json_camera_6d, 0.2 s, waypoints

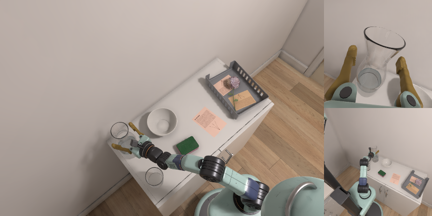R -165 118 1046, -79 -37 49, 57 -74 35, 100. Camera 1965, -6 -46 -88
{"arm": {"position": [-0.165, 0.118, 1.046], "rotation": [-0.231, -0.554, -0.800, 0.567, -0.745, 0.352], "gripper": 0.100}}

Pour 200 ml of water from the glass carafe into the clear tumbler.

{"arm": {"position": [-0.174, 0.113, 1.050], "rotation": [-0.231, -0.554, -0.800, 0.566, -0.745, 0.353], "gripper": 0.100}}
